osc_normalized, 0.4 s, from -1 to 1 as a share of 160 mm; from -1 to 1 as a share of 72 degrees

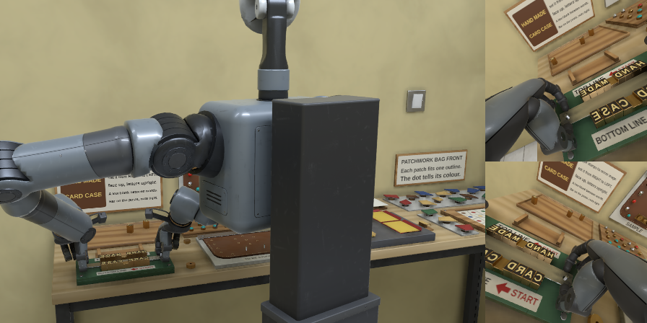R 446 79 20, 6 19 -98, 94 -33 0, 12, tips 18 26 108, 25 64 110, 6 45 64, -13 42 57. L 501 280 21, -4 -17 -98, -98 19 1, 12, tips 18 -25 108, 25 -63 110, 6 -44 64, -13 -42 57. Base. Camera -795 635 578, 82 -54 -21, -55 -83 0

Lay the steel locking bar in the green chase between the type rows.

[0.001, 0.000, 0.019, 0.000, 0.000, 0.000, 0.69, -0.002, -0.044, 0.013, 0.003, 0.044, 0.019, 0.000, 0.000, 0.000, -0.001, -0.006, 0.000, 0.002, 0.000, 0.016, 0.000, 0.000, 0.000, 0.68, -0.004, 0.031, 0.018, 0.007, -0.066, 0.023, 0.000, 0.004, 0.001, -0.001, 0.006, 0.000, 0.000, 0.000, 0.000]
